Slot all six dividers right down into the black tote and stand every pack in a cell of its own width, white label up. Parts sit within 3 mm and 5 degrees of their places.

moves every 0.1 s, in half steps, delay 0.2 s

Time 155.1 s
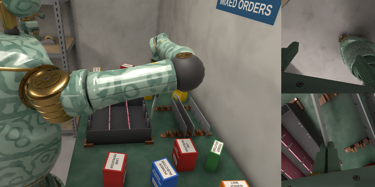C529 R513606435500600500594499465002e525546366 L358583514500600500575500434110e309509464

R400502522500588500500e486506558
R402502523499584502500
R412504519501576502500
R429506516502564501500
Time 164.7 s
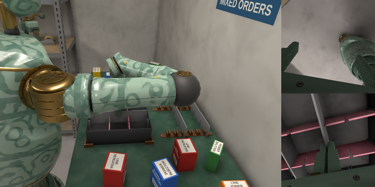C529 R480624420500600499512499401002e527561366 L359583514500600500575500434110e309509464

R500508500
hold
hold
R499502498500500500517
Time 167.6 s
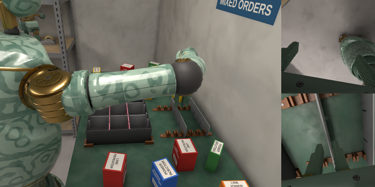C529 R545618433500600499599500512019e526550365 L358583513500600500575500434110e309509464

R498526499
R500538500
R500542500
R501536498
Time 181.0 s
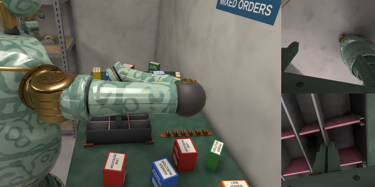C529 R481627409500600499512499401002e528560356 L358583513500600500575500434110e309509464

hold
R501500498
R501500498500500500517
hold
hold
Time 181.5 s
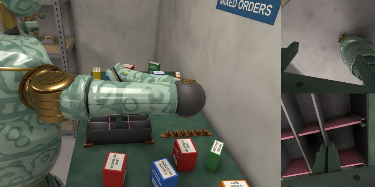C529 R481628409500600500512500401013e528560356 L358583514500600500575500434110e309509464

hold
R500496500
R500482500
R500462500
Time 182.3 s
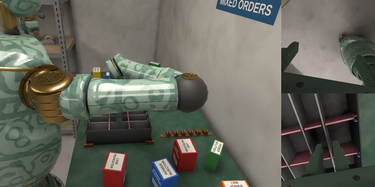C529 R481614409500600500511500401020e527553353 L358583514500600500575500434110e309509464

R582484421499556502500
R585496416499560502510
R583500411498562499500
R575500407498562499509
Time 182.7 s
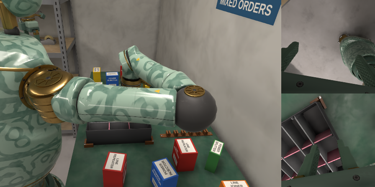C529 R497608394499600500474500403046e523555326 L359583513500600500575499434110e309509464

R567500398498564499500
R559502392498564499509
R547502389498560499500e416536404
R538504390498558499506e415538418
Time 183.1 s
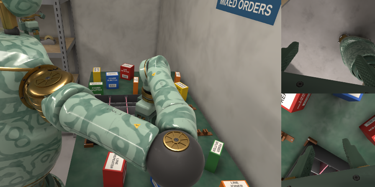C529 R512608373498600501433499425064e508561301 L359583513500600500575499434110e309509464

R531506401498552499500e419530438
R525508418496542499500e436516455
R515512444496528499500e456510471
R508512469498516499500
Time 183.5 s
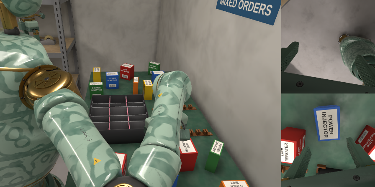C529 R518609353499600501411499455070e491568287 L358583513500600500575500434110e309509464

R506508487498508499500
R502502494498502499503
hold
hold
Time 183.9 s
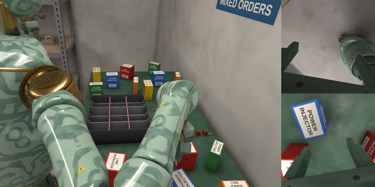C529 R520611349499600500408499461073e488568285 L358583513500600500575500434110e309509464

hold
R500500500
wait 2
R509502490
R522504479
R536508468
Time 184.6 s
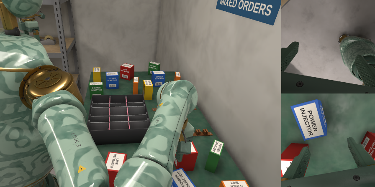C529 R521611348499600499408499461073e488568285 L358583513500600500575500434110e309509464

R544514462
R538526469
R525536478e494514498
R511532489e493514496
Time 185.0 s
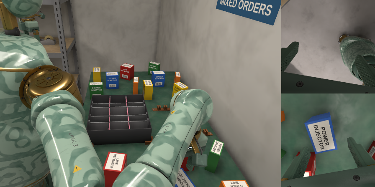C529 R529615341499600500408499461073e486567284 L358583513500600500575500434110e309509464

R503522497
R500510500
hold
hold
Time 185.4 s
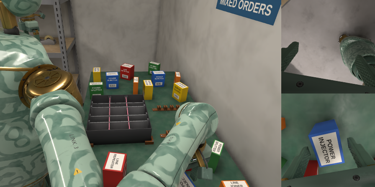C529 R530620340499600499408499461073e485569284 L358583513500600500575500434110e309509464

hold
R498500499500500500472
hold
hold
hold
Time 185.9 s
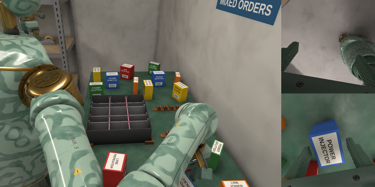C529 R530620340499600499408499461049e485569284 L358583513500600500575500434110e309509464

R500496500
R500480500500500500495
R497456503500498500500
R491426518500490500500
R483406539500478500500e535478518
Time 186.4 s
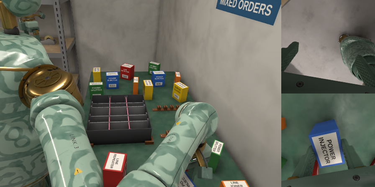C529 R530618340499600499408499461049e486568284 L359583513500600500575500434110e309509464

R469416568500460500500
R458440594500446500500
R451466609500438500500
R448484614502434501500
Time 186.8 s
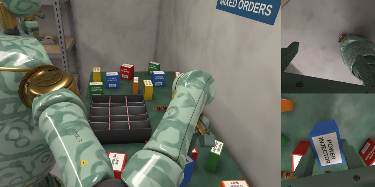C529 R525600351500600499418499442049e496563290 L358583513500600500575500434110e309509464

R447494616502434501500
R447498618502434501500
R445500618502432501500
R446502614502432501500e562472621
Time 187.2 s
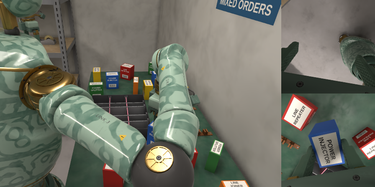C529 R515597375500600499454499411049e514558308 L359583513500600500575500434110e309509464

R453504603502440501500
R462506587502452501500
R472510557502468501500
R483510533502480501500
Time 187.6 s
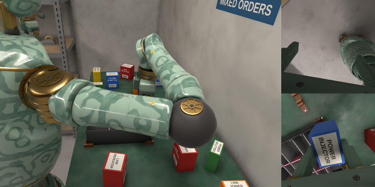C529 R504598398500600499499499400049e525554332 L358583514500600500575500434110e309509464

R492510514
R499508504500498500500
hold
hold
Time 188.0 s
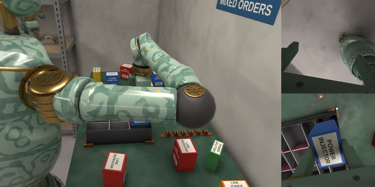C529 R501600405499600500511500401049e526554337 L358583513500600500575500434110e309509464

hold
R498508499
R498518499
R500524500
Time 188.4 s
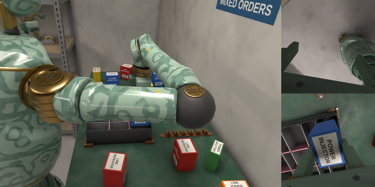C529 R501601405499600499511499401049e526554337 L358583513500600500575500434110e309509464

R500526500
R498534499
R500540500
R501548498
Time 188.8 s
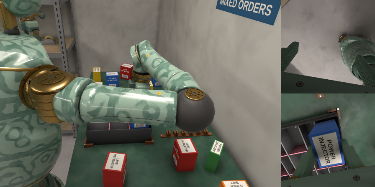C529 R501608405499600499511499401049e526557337 L358583513500600500575500434110e309509464

R501550498
R498540499
R500524500
R500510500
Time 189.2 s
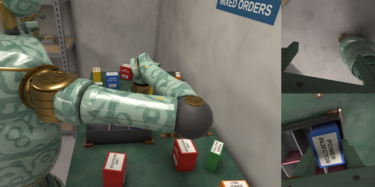C529 R501618405499600499511499401049e526562337 L359583513500600500575500434110e309509464

hold
hold
hold
R498498499500498500517
hold
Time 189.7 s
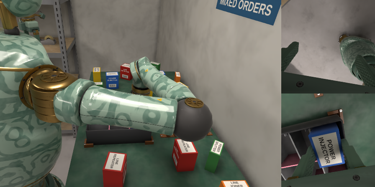C529 R501619405499600499511499401049e526562337 L359583513500600500575500434110e309509464

R499500498500500500500
R501500498
R500490500
R500470500
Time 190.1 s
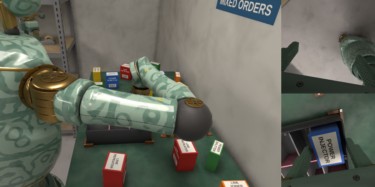C529 R501619405499600499512499401066e526562337 L358583513500600500575500434110e309509464

R513456489500500500505
R543450464
R570458441500500500507
R589478427
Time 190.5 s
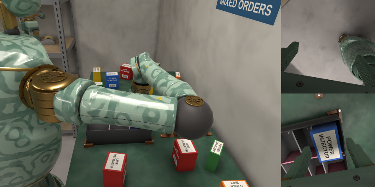C529 R503613403500600499512499401071e525559332 L358583514500600499575500434110e309509464

R596496421500500500507
R599502417
R594504422498500499505
R583506434
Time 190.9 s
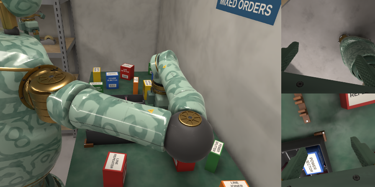C529 R523609387499600500512500401085e517559313 L358583513500600500575499434110e309509464

R564510449499498498500
R541512466
R522510479
hold
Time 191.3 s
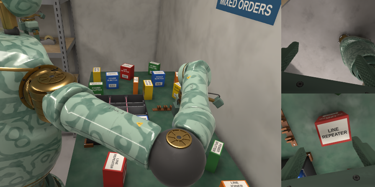C529 R538610374499600500513500401090e513560307 L359583513500600500575500434110e309509464

hold
hold
hold
R500510500
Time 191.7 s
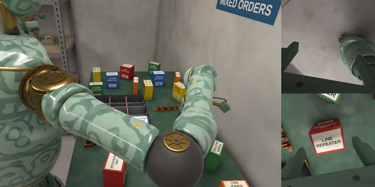C529 R540611373499600499513499401090e513560306 L358583513500600500575500434110e309509464

R500522500
R500532500
R498536499
R498530499
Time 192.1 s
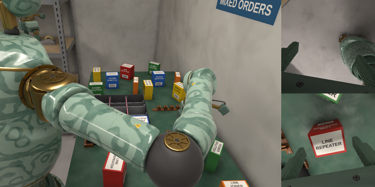C529 R540616373499600499513499401090e513561306 L358583513500600500575500434110e309509464

R500520500
R500508500
hold
hold
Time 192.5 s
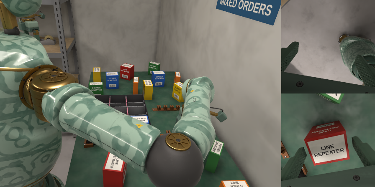C529 R540620373499600499513499401090e513561307 L358583513500600500575500434110e309509464

R500500500500502500475
hold
R500500500500500500500
hold
R499488498
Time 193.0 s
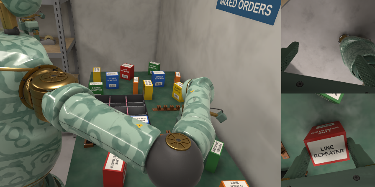C529 R540620373499600499512499401069e513561307 L358583513500600500575500434110e309509464

R499472498500500500495
R500442500
R500408500
R488398515500488500500
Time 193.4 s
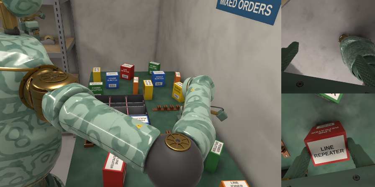C529 R540616373499600499512499401069e513560306 L359583513500600500575500434110e309509464

R467408545500466500500
R449438571498444499500e537478556
R436470590500430500500e539474569
R427490598500422500500
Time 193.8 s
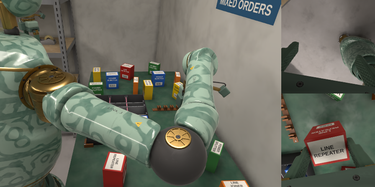C529 R536597379500600499528499404069e517557314 L358583513500600500575500434110e309509464

R425498600500420500500
R424498602501422502500
R425500600501422502500
R425500600501422502500
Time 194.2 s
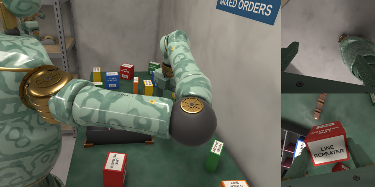C529 R521595400500600498576498435069e525553333 L359583514500600500575500434110e309509464

R424500602501422502500
R431504591502428501500
R442512575502440501500
R461518551502460501500
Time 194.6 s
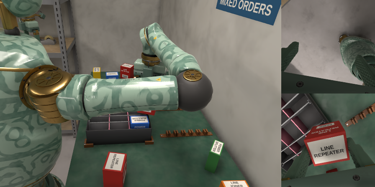C529 R505595421500600498599500487069e527549357 L359583514500600500575500434110e309509464

R483524524502482501500
R496524505
R501516498
R501506498
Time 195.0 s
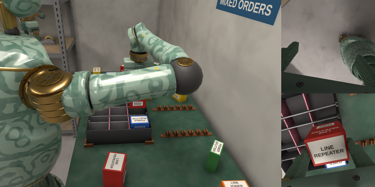C529 R498599431500600499599500512069e526551365 L358583514500600500575500434110e309509464

hold
hold
R498506499499500502500
R498514499
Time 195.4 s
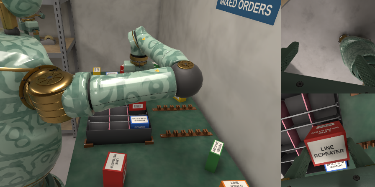C529 R498601430500600499599500511069e526551364 L358583514500600500575500434110e309509464

R500520500
R500522500
R498522499
R498524499
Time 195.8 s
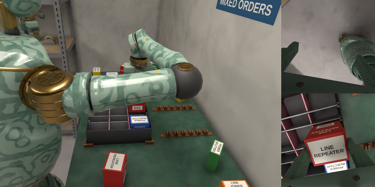C529 R498604431499600499599501511069e527554365 L359583514500600500575500434110e309509464

R500534500
R501544498
R501544498
R499542498
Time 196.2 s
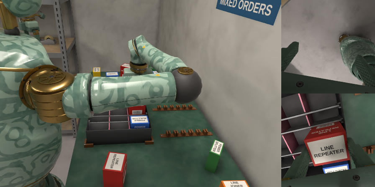C529 R498611431499600499599501511069e527558365 L358583514500600500575500434110e309509464

R498530499
R500518500
hold
hold
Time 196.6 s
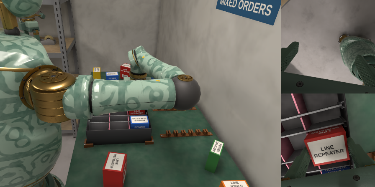C529 R498619430499600499599501511069e527562365 L359583514500600500575500434110e309509464

hold
R498500499500500500517
hold
hold
hold
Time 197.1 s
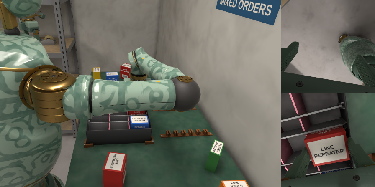C529 R498620430499600499599501511086e527562365 L358583513500600500575500434110e309509464

R501488498
R501470498
R514454487500496500500
R538448467500486500500
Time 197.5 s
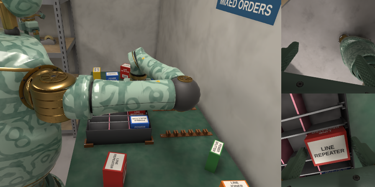C529 R498618430499600499599501511086e527560364 L359583514500600500575500434110e309509464

R563460445500476500500
R584480428500468500500
R595494418500464500503
R596500416500462500500
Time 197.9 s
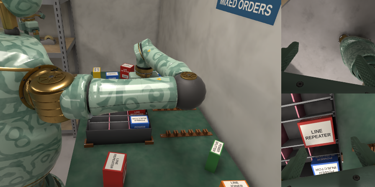C529 R508609422499600499597501524086e528555350 L358583514500600499575499434110e309509464

R595500418500462500500
R598500417498462499500
R600500415499462498500
R598500415499462498500
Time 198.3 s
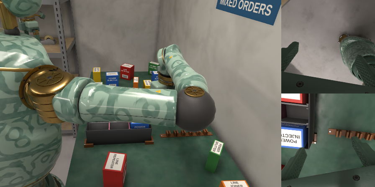C529 R529609404499600500586501550089e524555330 L358583513500600500575499434110e309509464

R598500417501464498503
R598502417500464500500
R592504424498466499500
R581508433499470498500
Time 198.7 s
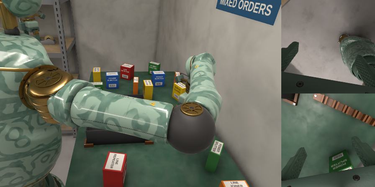C529 R550609386499600500569501572092e520557319 L358583513500600500575499434110e309509464

R560510448499476498500
R538510467499486498500
R519508483499492498500
R508504494
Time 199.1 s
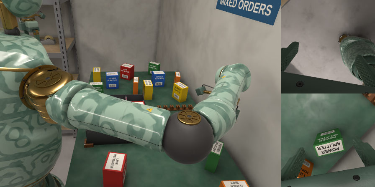C529 R564611373499600500553501585092e519558317 L359583513500600500575500434110e309509464

hold
hold
hold
R498510499
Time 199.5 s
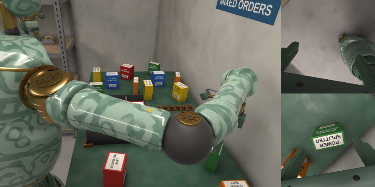C529 R566612372499600499551501586092e519558317 L359583513500600500575500434110e309509464

R500522500
R500532500
R499536502500502500500
R499530502
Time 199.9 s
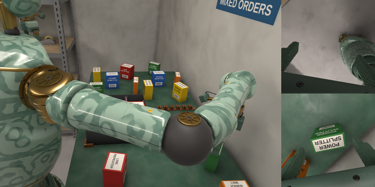C529 R566616372500600499551501586092e519559318 L358583513500600500575500434110e309509464

R500518500500500500500
R499508498
hold
hold
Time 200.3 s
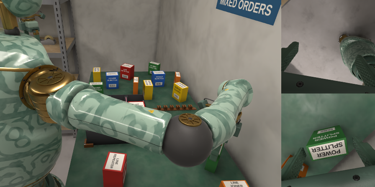C529 R566621372499600499552501585092e520560318 L359583513500600500575500434110e309509464

hold
R500500500500500500473
hold
hold
R500498500
